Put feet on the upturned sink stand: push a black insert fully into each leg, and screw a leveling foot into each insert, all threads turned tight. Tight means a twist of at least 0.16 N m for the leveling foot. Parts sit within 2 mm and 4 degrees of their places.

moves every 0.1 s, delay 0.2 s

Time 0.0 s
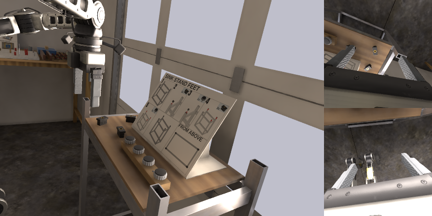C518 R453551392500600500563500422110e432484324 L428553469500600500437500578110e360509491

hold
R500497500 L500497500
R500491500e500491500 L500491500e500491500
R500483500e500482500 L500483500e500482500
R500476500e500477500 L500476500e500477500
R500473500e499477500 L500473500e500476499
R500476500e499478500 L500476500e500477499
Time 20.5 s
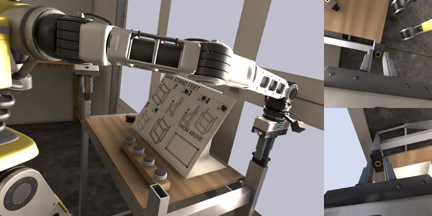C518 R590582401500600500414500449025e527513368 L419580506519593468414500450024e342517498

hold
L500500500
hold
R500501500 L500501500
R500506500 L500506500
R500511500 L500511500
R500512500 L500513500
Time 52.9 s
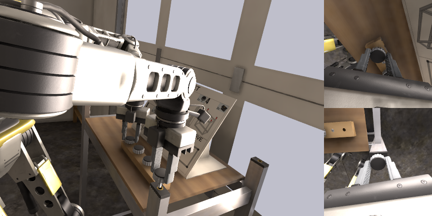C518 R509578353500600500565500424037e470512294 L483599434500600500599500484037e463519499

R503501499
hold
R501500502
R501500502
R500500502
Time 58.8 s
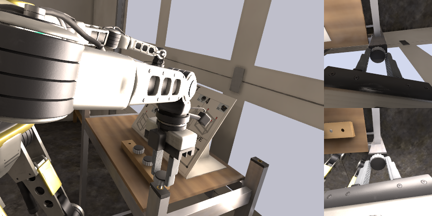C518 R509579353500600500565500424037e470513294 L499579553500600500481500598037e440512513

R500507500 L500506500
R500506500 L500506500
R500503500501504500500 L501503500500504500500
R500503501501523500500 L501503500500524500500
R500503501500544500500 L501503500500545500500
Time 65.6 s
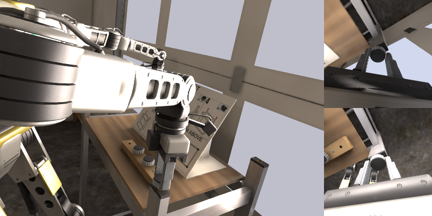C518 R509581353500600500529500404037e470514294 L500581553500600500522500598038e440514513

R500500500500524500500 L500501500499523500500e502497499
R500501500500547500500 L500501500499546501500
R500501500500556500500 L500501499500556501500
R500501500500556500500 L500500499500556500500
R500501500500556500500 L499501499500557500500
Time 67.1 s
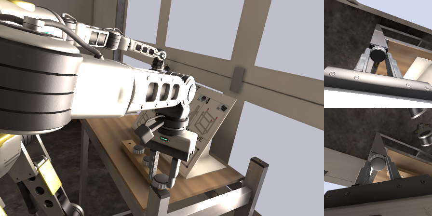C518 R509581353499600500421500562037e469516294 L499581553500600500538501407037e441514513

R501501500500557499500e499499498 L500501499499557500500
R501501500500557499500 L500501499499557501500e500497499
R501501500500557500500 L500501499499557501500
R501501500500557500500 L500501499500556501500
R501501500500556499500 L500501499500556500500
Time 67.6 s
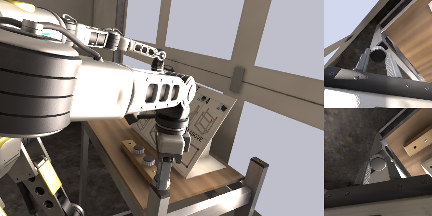C518 R509581353500600500503500600037e469516294 L499581553500600501448501415037e440514513

R501501500500556499500 L500501499499557500500
R501501500500557500500 L500501499499557501500
R501501500500557500500 L500501499500557501500
R501501500500553500510 L500501499500553500510
R501501500500533500500 L500501499499533500509
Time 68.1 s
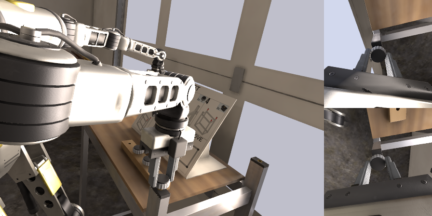C518 R509581353500600500588500547037e469518294 L499582553500600501400500502037e440514513

R500501500500512500500 L499500500500512500500
L500499500500502500500
R500499500500496500500 L500499501500496500500
R500500500500477500500 L500500500500476500500
R500500500500456500500e500494499 L500501500500456500500
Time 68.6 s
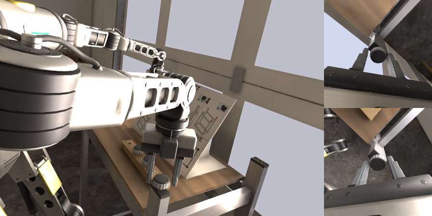C518 R509581353500600500600500498047e469519294 L499582553500600500414500551046e440514513

R500500500500445500500 L500500500500446500500
R500499500500444500500 L500500500500444500500
R500500500500444500500 L500500500500443500500
R500500500500443500500 L500500500500443500500e501497500
R500500500500443500500 L500500500500444500500
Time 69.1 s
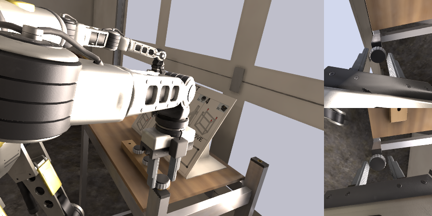C518 R509581353500600500574500567047e469517294 L499582553500600500402500479046e440515513

R500500500500444500500 L500500500500444500500
R500500500500444500500 L500500500500443500500
R500500500500443500500 L500500500500443500500
R500500500500443500500 L500500500500444500500
R500500500500444501500 L500500500500444500500
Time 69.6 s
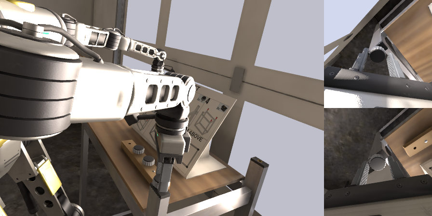C518 R509581353500600500480500598047e469517294 L499582553500600500470500405046e441514513

R500500500500444501500 L500500500500443500500
R500500500500444500500e501495501 L500500500500443500500
R500500500501443500500 L500500500500444500500
R500500500501443500500 L500500500500444500500
R500501499500444500500 L500500500500444500500
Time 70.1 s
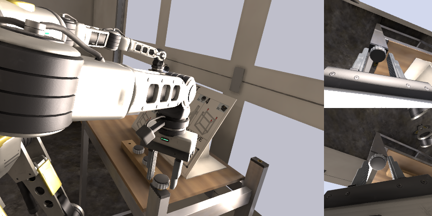C518 R509581353500600500405500532047e470516294 L499582553500600500567500426046e441514513

R500500500500444500500 L500500500500444500500e500497501
R500500500500443500500 L500500500500443500500
R500500500500443500500 L500500500500443500500
R500500500500444500500 L500500500500444500500
R500500500500444500500 L500500500500444500500
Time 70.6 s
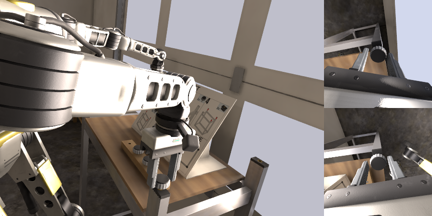C518 R509581353500600500425500433047e470515294 L499582553500600500598500521046e441514513

R500500500500444500500 L500500500500443500500
R500500500500447500500 L500500500500447501500
R500500500500466500500 L500500500500467501500
L500500500500488500500
hold
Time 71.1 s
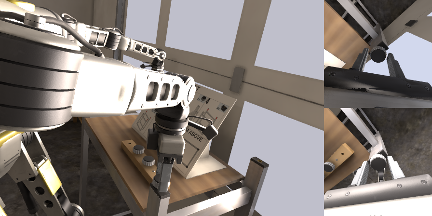C518 R509581353500600500518500402047e470515294 L499582553500600500533500594046e441514513

R500500500500500500484 L500500500500500500484
hold
hold
hold
R500500500500504500500e501495501 L500500499500504500500
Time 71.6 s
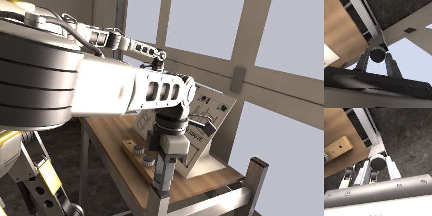C518 R509581353500600500529500404038e470515294 L499582553500600500522500597038e441514513

R500500500500524500490e501497501 L500500499500523500490e500497501
R500500500500544500500 L500500499499544500500
R500500500500554500500 L500500499499555500500
R500500500500556500500 L500500499499557500500
R500500500500557500500 L500500499499557500500
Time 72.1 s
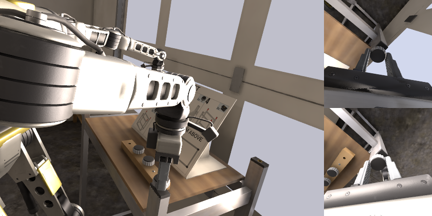C518 R509581353500600500486500401038e470514294 L499582553500600500561500579037e441513513

R500500500500557500500 L500500499500557500500
R500500500500557500500 L500500499500557500500
R500500500500556500500e500499500 L500500499499557500500
R500500501500556499500 L500500499499557500500
R500500501500557499500 L500500499500557500500
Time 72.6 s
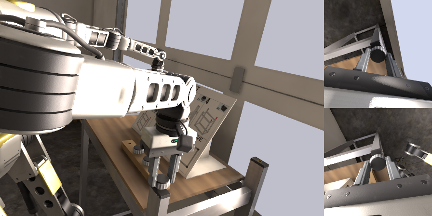C518 R509581353499600499407499463038e470516294 L499582553500600500599500487037e440514513

R500500500500557499500 L500500499500557500500
R500500500501557500500 L500500499499557501500
R501500500501556500500 L500501499499556501500
R501500501500556500500e500499500 L499500499499556500500
R501500501500557499500 L499500499499557500500
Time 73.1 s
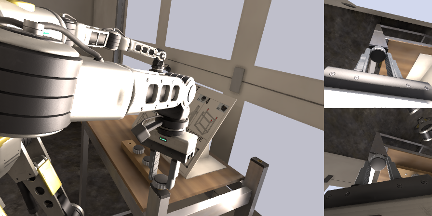C518 R509581353500600500421500562038e469516294 L500582553500600500538500408037e441514513

R501500500500557499500 L499501499500557500500
R501500500500556499500 L500501499500557501500e501497500
R501500500500556500500 L500500499499557501500
R501500500500557500500 L500501500499556501500
R501500500500557499500e500499500 L499501499500556500500
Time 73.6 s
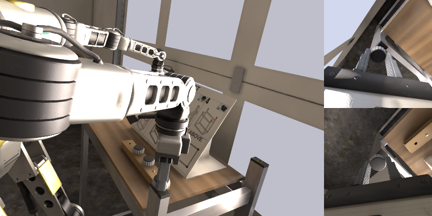C518 R509582353500600500513500599038e469517294 L500582553500600501439501421037e440514513

R501500500500557499500 L499501499500557500500
R501500500500557500500 L500501500500557501500
R501500500500556500500 L500501500500556501500
R500500500499552500510 L500501500500553501510
R500500500499534499509 L500501500500534500500
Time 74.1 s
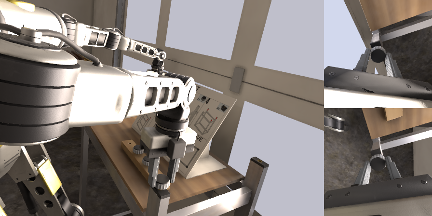C518 R509582353500600500593500538038e469518294 L500582553500600501401500513037e440514513

L500500500
R500501500500502500500
hold
hold
hold
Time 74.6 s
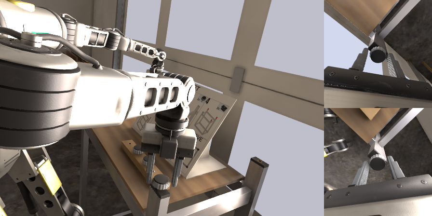C518 R509582353500600500600500498047e469519294 L499582553500600500414500551047e440514513

R500500500500476500500 L500500500500477500500
R500500500500453500500 L500500500500454500500
R500499500500444500500 L500500500500444500500
R500499500500444500500 L500500500500444500500
R500500500500444500500e500494499 L500500500500444500500
R500500500500444500500 L500500500500443500500
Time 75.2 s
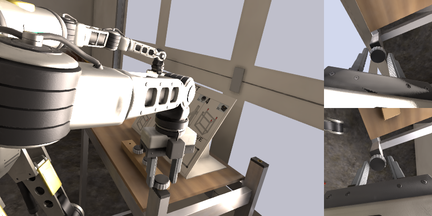C518 R509582353500600500587500550047e469519294 L499582553500600500400500499047e440514513

R500500500500443501500 L500500500500443500500
R500500500500443501500 L500500500500444500500
R500500500500444500500 L500500500500444500500e500496500
R500500500501444500500 L500500500500443500500
R500500499501443500500 L500500500500443499500
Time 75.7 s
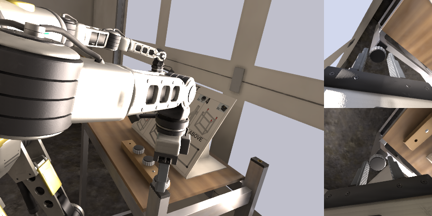C518 R509582353500600500500500600047e470517294 L499582553499600500450500413047e441515513

R500500499500443500500 L500500500500444500500
R500500500500444500500 L500500500500444500500
R500500501500444500500 L501500499500444500500
R500500500500444500500e501495501 L500500500500443500500
R500500500500443500500 L499500500500443500500
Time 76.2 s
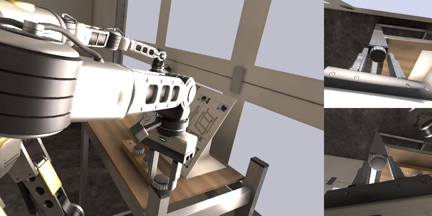C518 R509582353500600500414500550047e469517294 L499582553500600500550500414047e441514513

R500500500500443500500 L500500500500444500500
R500501500500444500500 L500500500500444500500
R500500500500444500500 L500500500500443500500
R500500500500444501500 L500500500500443500500
R500500500500443501500 L500500500500444500500
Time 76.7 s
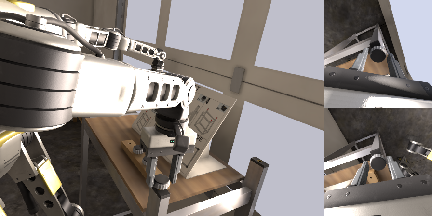C518 R509582353500600500413500451047e470515294 L499582553500600500600500500047e441514513

R500500500500443500500 L500500500500444500500e501497500
R500500500500444500500 L500500500500444500500
R500500500500444500500 L500500500500443500500
R500501500500443500500 L500500500500443500500
R500500500500447500500 L500500500500448500500
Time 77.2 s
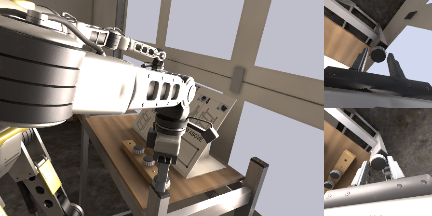C518 R509581353500600500499500400047e470514294 L499582553500600500550500586047e440513513

R500499500500467500500 L500500500500467500500
R500499500500488500500
R500500500 L500500500499498500500
R500500500500500500484 L500500500499500500483
L500500500500500500500
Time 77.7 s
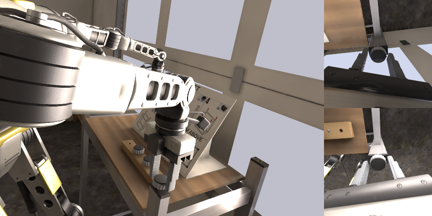C518 R509582353500600500565500424047e470514294 L499582553500600500481500598047e441513513

hold
hold
R500500500500504500500 L500501500500504500500
R500500500500523500490 L500501500500524500490
R500500500500544500500 L500501500500544500500
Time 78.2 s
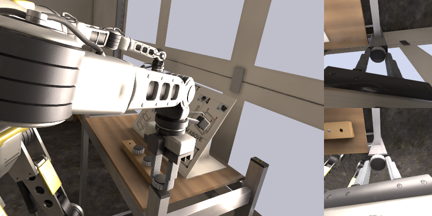C518 R509582353500600500565500424038e470514294 L499582553500600500481500598037e441514513

R500500500500555500500 L500501499500554500500
R500500500500557500500e501499501 L500501499500556500500
R500500500500557500500e502498500 L500501499500557500500e501498500
R500500500500556500500 L500501499500557500500
R500500500500556500500 L500501499500557500500
